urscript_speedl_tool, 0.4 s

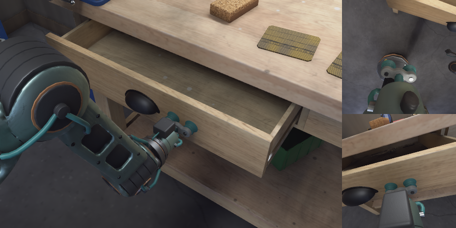R 11 603 550, 58 11 81, 81 0 -58, 40. L -363 433 600, 0 100 0, 81 0 -58, 40. Camera 639, -2 73 69, 100 3 0

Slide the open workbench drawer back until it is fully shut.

speedl(in_tool([0.020, 0.005, 0.210, 0.00, 0.24, 0.00]), a=5) # right
rq_move(0) # right
speedl(in_tool([-0.001, 0.001, 0.000, 0.00, 0.00, 0.00]), a=5) # left
rq_move(0) # left
